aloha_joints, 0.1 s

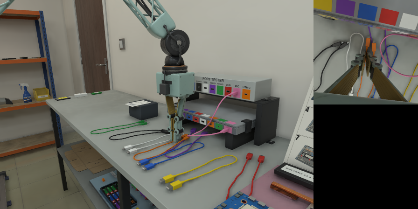R joints 24 43 97 0 40 -28, 767 -334 22, 0 0 -100, 6 -100 0, 3. Torso joints 22. Camera 268 -917 343, 56 79 -25, 81 -59 -4
[0.427, 0.751, 1.700, 0.002, 0.693, -0.490, 0.02, 0.022]

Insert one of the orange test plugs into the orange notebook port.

[0.426, 0.751, 1.701, 0.002, 0.691, -0.489, 0.00, 0.022]
